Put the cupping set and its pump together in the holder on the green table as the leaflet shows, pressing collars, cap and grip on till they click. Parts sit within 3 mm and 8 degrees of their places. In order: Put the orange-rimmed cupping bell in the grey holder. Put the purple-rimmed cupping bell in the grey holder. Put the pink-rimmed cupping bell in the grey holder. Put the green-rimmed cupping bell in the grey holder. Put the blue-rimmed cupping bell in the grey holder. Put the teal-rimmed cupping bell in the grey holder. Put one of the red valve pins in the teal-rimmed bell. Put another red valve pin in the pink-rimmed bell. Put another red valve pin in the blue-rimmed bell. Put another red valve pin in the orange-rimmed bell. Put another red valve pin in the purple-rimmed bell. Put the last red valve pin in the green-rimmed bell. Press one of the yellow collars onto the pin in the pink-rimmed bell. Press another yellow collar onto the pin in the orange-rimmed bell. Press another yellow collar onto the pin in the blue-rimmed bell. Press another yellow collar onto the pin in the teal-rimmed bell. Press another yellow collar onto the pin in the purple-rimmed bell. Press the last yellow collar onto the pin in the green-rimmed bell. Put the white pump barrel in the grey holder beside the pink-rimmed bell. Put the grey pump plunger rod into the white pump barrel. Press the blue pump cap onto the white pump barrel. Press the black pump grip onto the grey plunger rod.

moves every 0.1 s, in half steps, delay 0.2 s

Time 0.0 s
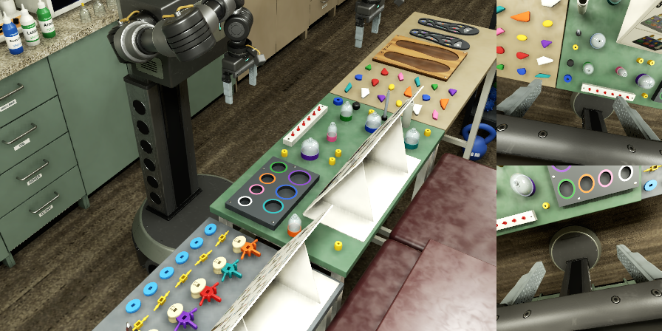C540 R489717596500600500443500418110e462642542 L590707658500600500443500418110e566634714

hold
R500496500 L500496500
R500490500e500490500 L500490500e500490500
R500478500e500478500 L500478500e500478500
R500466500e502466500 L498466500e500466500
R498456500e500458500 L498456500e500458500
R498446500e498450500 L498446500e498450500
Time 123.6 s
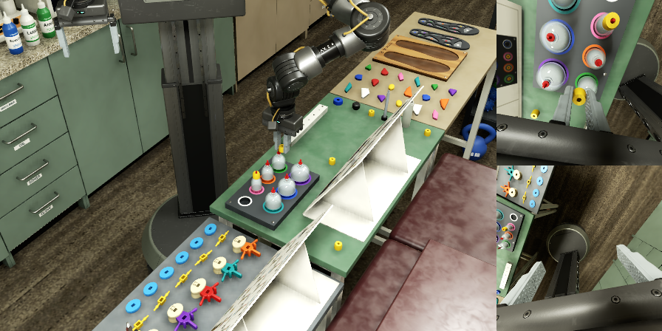C540 R399660555500600500401500488110e339575559 L516752572500600500418500557019e572658577

L485510492
hold
L500500500
hold
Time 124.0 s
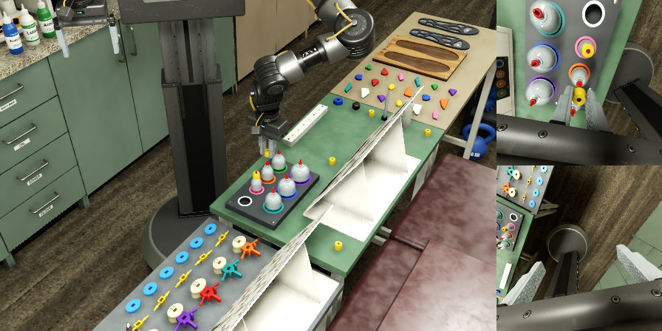C540 R399661555500600500401500488110e339575559 L507752567500600500418500557019e563659570

L498502500
L500516500
L500532500
L500538500
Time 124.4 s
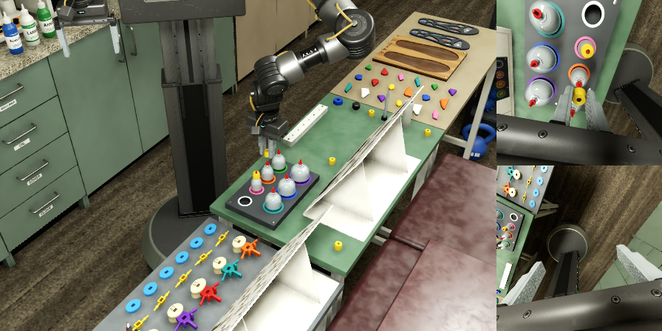C540 R399660555500600500401500488110e339575559 L507752567500600500418500557019e563659571

L500534500
L500530500
L500530500
L500526500
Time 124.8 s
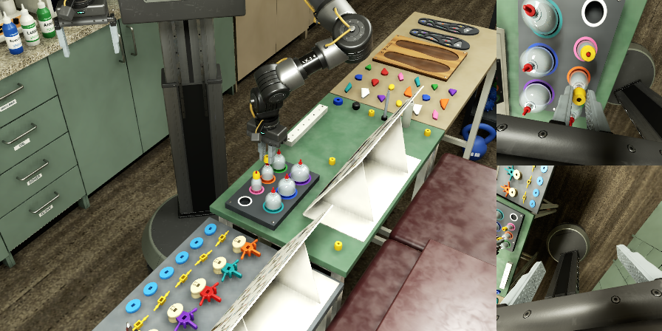C540 R399660555500600500401500488110e339575559 L507758567500600500418500557019e562663572

L500520500
L500512502
L500506500
L500498500
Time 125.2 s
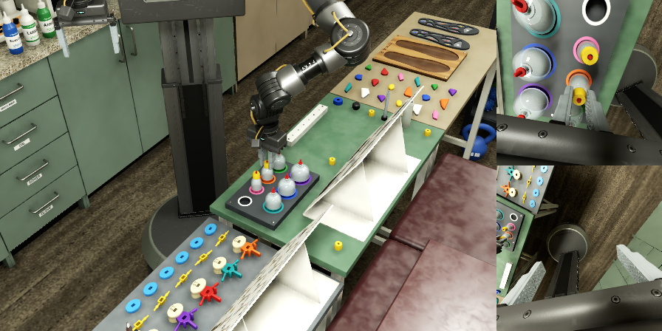C540 R399660555500600500401500488110e339575559 L507763567500600500418500557020e561666573

L500490500
L500488500
hold
hold
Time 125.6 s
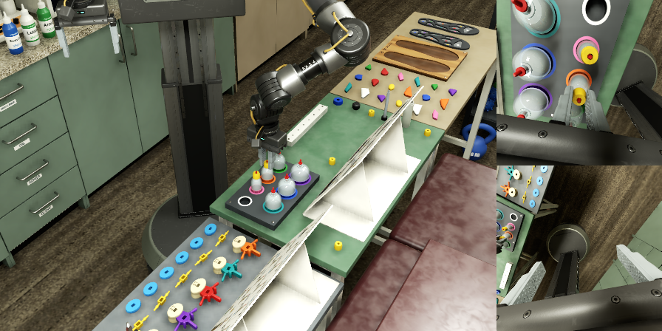C540 R399661555500600500401500488110e339575559 L507762567500600500418500557019e561666573

hold
hold
hold
hold
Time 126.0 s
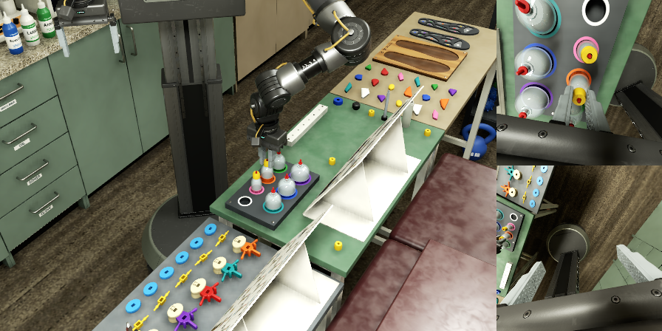C540 R399660555500600500401500488110e339575559 L507761567500600500418500557019e562665573

L500502500
hold
hold
hold
L500504500
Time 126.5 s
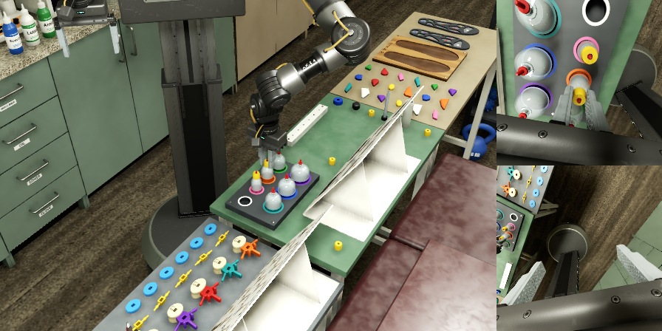C540 R399660555500600500401500488110e339575559 L507762567500600500418500557019e562665573

L500508502
L500508502
L500506500500500500515
L500502500500500500513
hold
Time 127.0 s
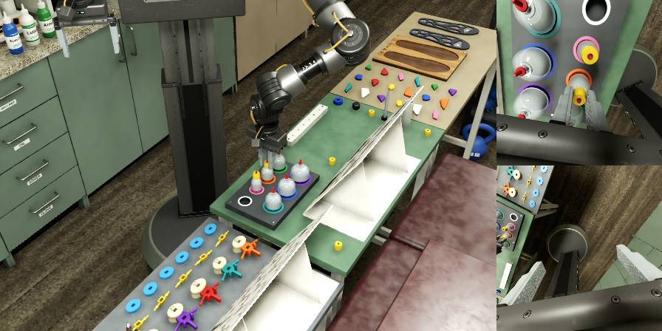C540 R399660555500600500401500488110e339575559 L507763567500600500418500557019e561666573

hold
L500496500
L500478500
L506458501500500500504e511470490
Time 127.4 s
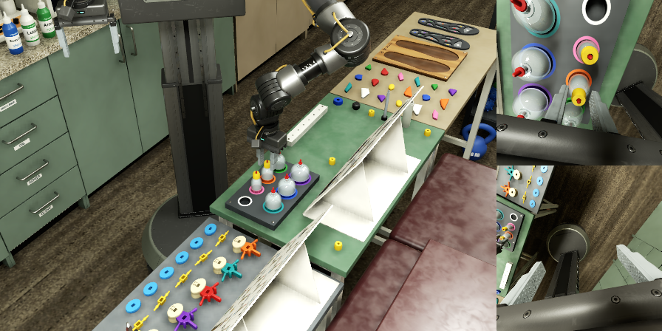C540 R399660555500600500401500488110e339575559 L507763567500600500418500557032e561666573

L532448513e537458504
L563452528e565458528
L592460542e590460555
L605466548e596460572
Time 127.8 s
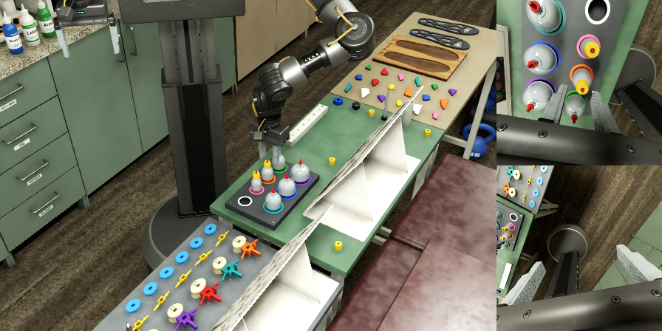C540 R399661555500600500401500488110e339575559 L510756568500600500418500557036e564662573

L609470550e597460586
L607470550e592456595
L607470548e587454604
L607470550e580450611
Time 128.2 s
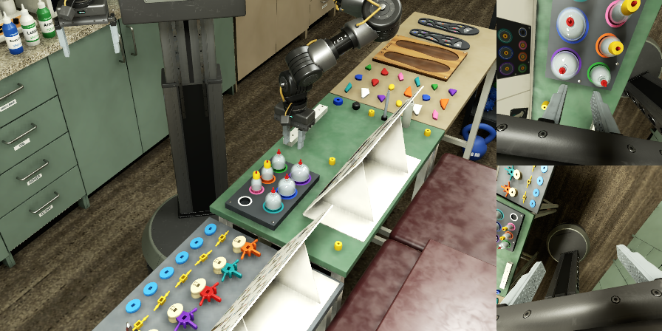C540 R400660555500600500401500488110e339575559 L529749577500600500418500557036e581654585

L607472550
L603476549
L581492538
L555508526
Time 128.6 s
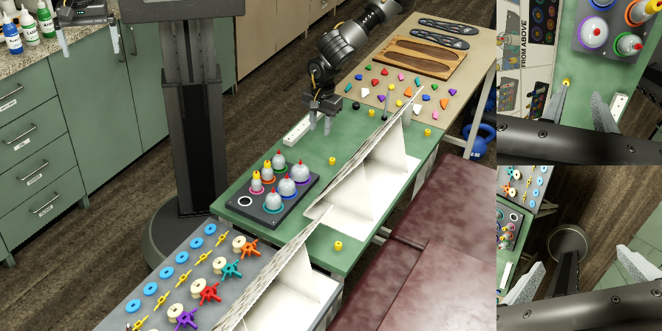C540 R399660555500600500401500488110e339575559 L549744586500600500418500557036e597645605

L526514510
L511508502
hold
hold
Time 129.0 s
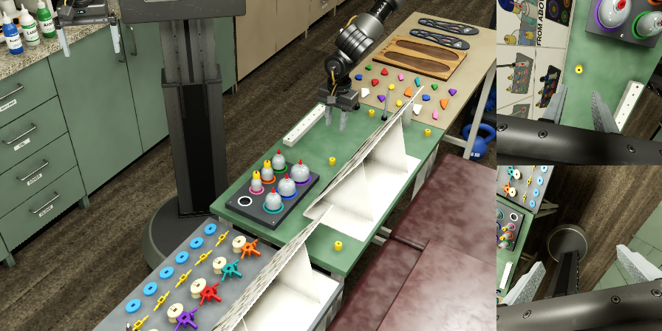C540 R400660555500600500401500488110e339575559 L559745590500600500418500557036e602641619

hold
R500502502 L500502500
R500514500e500514500 L500514500e500512498
R500530500e500532500 L500530500e500528500
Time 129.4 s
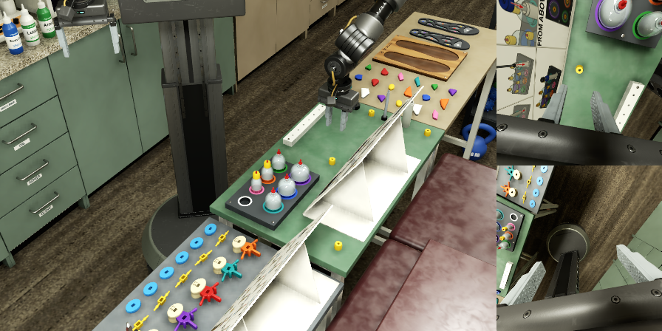C540 R399660555500600500401500488110e339575559 L559745590500600500418500557036e602641619

R500548500e500548500 L500546500e500546500
R500558500e501556496 L500558500e500554498
R500558500e501554496 L500558500e498554498
R500552500e500550498 L500554500e500550498
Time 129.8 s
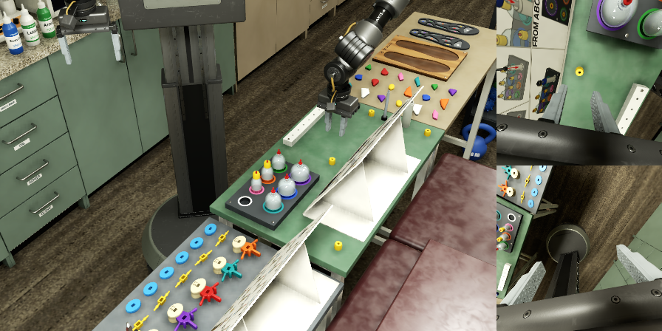C540 R399667555500600500401500488110e340580559 L559751590500600500418500557036e602646619

R500548500e500548500 L498548500e500548500
R498548500e500548500 L498548500e500548500
R498546500e500546500 L498544500e500546502
R500542500e500544502 L500542500e500544502
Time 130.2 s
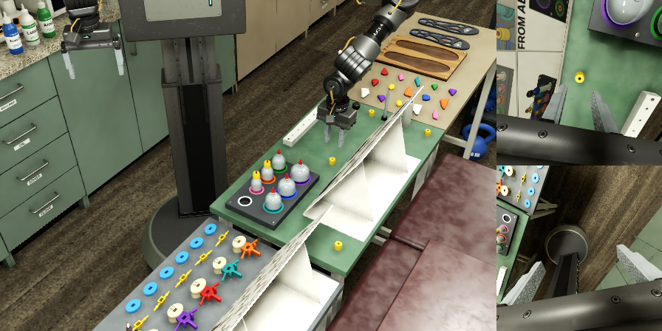C540 R399678555500600500401500488110e340592558 L559762590500600500418500557036e602658618

R500544500e500546502 L500544502e500544502
R500540500e499542504 L500540502e502542502
R500528500e497532507 L500528500e503534504
hold
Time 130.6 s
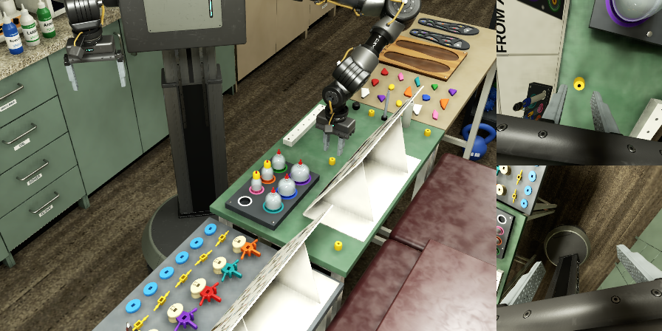C540 R399686555500600500401500488110e340598558 L559770590500600500418500557036e602665618

hold
hold
hold
hold
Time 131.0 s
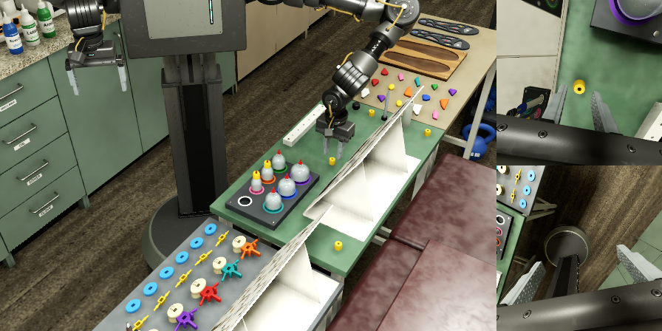C540 R399688555500600500401500488110e339602559 L559772590500600500418500557036e602669619

L500516500500500500493
L500532500
L500540502
L500536502
L500524500
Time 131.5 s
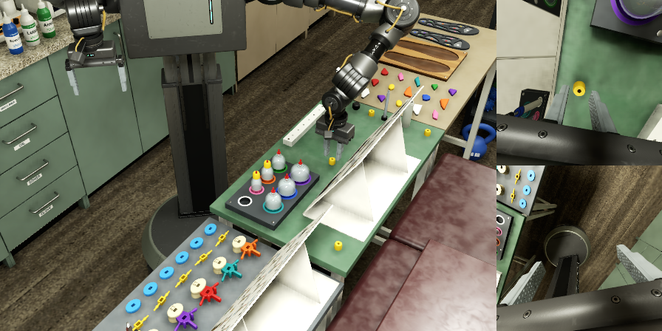C540 R399688555500600500401500488110e339602559 L559775590500600500418500557029e602670618

L500514500
hold
hold
L500500500
